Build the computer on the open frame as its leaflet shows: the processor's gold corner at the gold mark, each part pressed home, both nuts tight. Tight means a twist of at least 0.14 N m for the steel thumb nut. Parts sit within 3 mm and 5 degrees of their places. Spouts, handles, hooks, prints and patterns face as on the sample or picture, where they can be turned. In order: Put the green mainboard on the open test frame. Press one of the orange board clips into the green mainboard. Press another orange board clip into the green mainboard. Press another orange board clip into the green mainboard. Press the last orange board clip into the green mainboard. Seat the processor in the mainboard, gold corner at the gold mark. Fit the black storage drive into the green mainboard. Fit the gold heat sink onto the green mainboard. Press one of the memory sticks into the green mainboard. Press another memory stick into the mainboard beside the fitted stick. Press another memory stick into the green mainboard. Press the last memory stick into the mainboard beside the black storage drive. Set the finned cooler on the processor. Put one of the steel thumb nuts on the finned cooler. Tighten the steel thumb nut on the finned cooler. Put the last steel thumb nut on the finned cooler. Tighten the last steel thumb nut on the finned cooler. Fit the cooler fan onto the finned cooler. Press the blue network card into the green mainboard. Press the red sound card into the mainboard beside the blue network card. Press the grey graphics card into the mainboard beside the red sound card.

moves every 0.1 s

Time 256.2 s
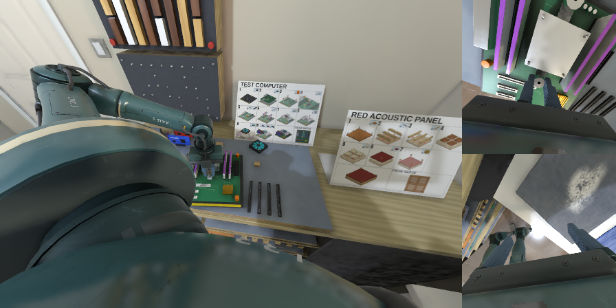C545 R624587217500600500569500428110e604538145 L478621345499600501600501504019e412535332 E546544

hold
hold
hold
L500499501501500500510
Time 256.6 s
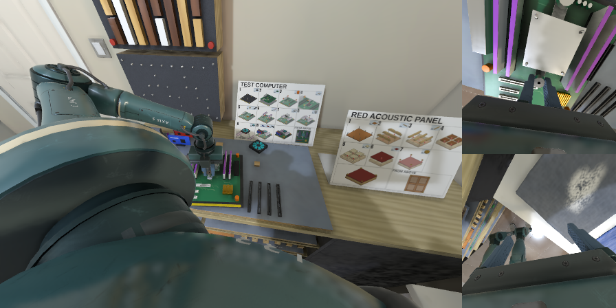C545 R624587217500600500569500428110e604538145 L478621345499600501600501498019e412535332 E546544

L500499501501500500506
hold
hold
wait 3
L501500500
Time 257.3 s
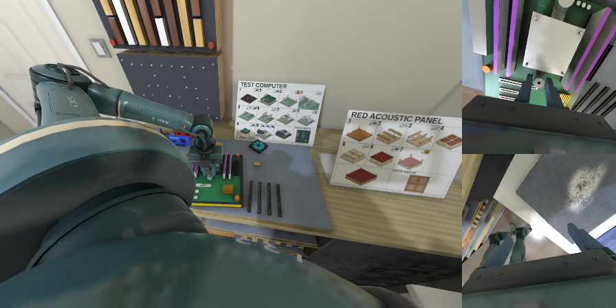C545 R624587217500600500569500428110e604538145 L478621346499600502600501498025e412534332 E546544

L502499501499499500500
L504498503
L507498503499498499500
L510496504499498498500
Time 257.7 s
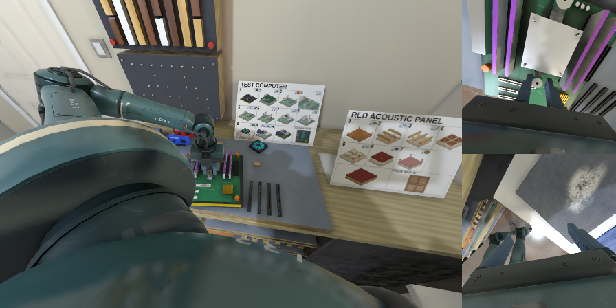C545 R624587217501600500569499428110e605538145 L479621346499600500600501501026e413537333 E546544

L515494506499498497500
L521491508499498496500
L525490509499497496500
L525488508499498496500e508518507
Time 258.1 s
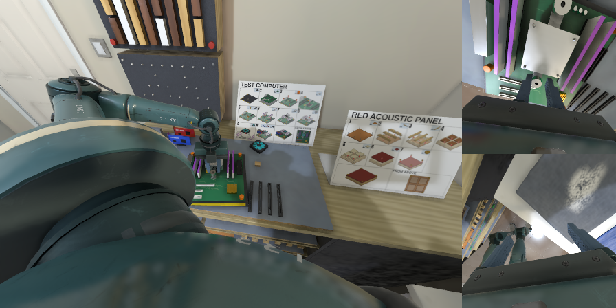C545 R624587217501600500569499428110e605538145 L483619348499600497600501504027e414542334 E546544

L530485508499499494500e511513509
L525486507e513507511
L522485507499500498500e515504511
L522482507e516503511
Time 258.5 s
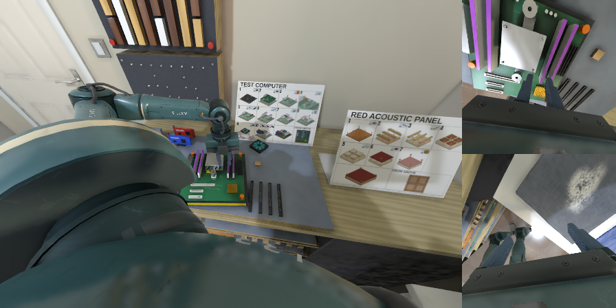C545 R624587217500600500569499428110e604538145 L494613351505600495600495505025e420547338 E546544

L521480506499501500500e519501512
L522478507500502500500e519498512
L520476507500502500500e519496511
L518475506501502501500e520494511
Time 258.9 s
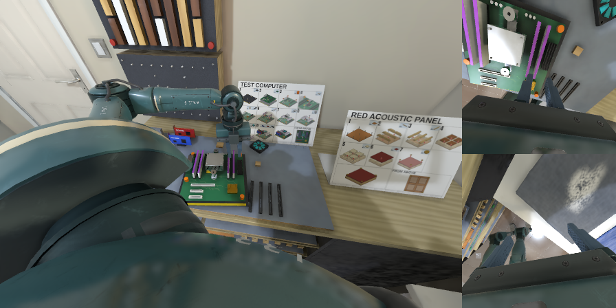C545 R624587217500600500569499428110e604538145 L503604354505600494600495503025e428546343 E546544

L516475506502502502500e519492510
L514476506502502502500e518490509
L512477505502502501500e515488507
L510478505502502501500e512488506
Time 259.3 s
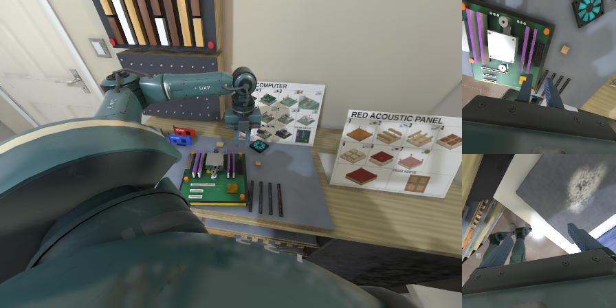C545 R624587217500600500569499428110e604538145 L510593356503600497600497500025e435542346 E546544

L508480504502502502500e511490504
Re500499500 L506483504502501502500e509491503
L504488503502500501500e507493502
L503492501e504495501
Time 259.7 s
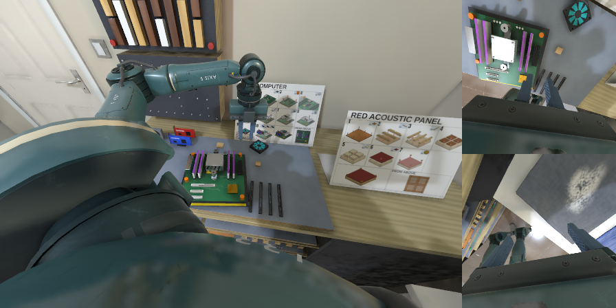C545 R624588217500600500569499428110e604538145 L512586358500600500600500499025e439538348 E546544

L502495500e504497501
Le501497500
hold
hold
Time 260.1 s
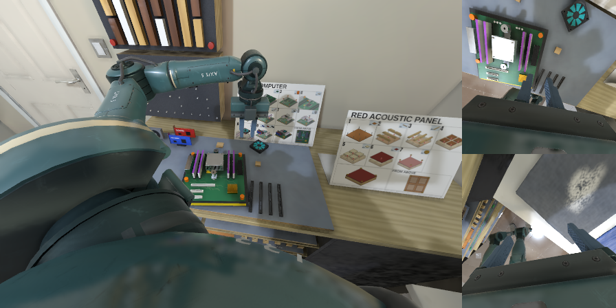C545 R624587217500600500569499428110e604538145 L513585358500600500600500499025e440537348 E546544

hold
L501503504500499501540
L503507508500497501540
L507514514500493500540
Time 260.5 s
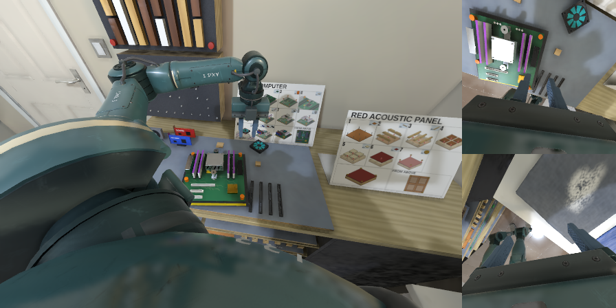C545 R624587217500600500569500428110e604538145 L514586360499600500600501501038e441537348 E546544

L510520520500489500540
L514526526501486500540
L516530530501483500534
L517533532501482500500
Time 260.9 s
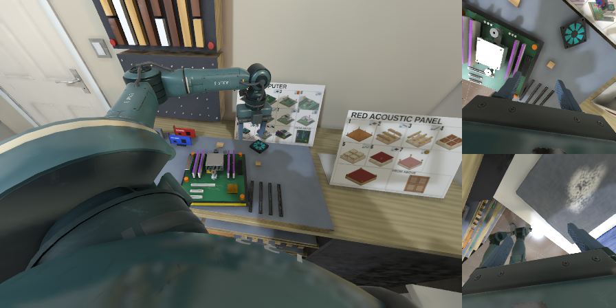C545 R624587217500600500569499428110e604538145 L519597370499600500598501521074e448540350 E546544

L517533533500482500500
L517533533501483499500
L517533533501482499500
L517532532501482500500
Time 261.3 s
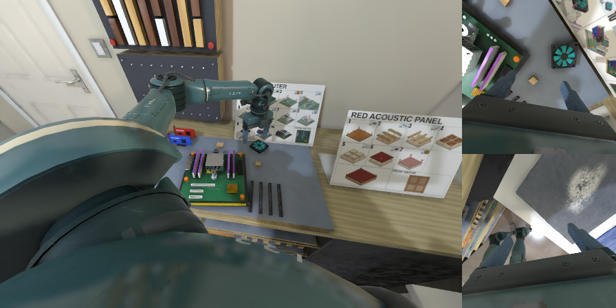C545 R624587217500600500569499428110e604538145 L526611384499600500589501546090e461546351 E546544

L517531531501483500500
L515528528501485500500
L513524524501487499500
L509515516501492499500
